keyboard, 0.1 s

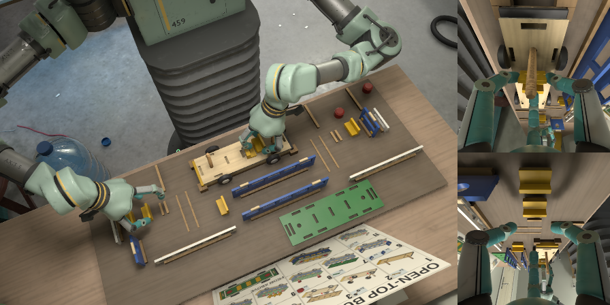R -281 823 270, 40 90 16, 9 -21 97, 64, tips 0 -40 147, 35 20 146, -35 20 146. L -2 834 435, -28 95 -10, 78 17 -61, 40, tips 0 29 146, 29 -18 147, -18 -10 144. Base. Camera 914, -8 89 44, 100 9 0

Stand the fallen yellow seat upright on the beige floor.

L> a2 f2 s2 x18 thumb 0 2 1 index 2 -1 1 middle -1 0 1
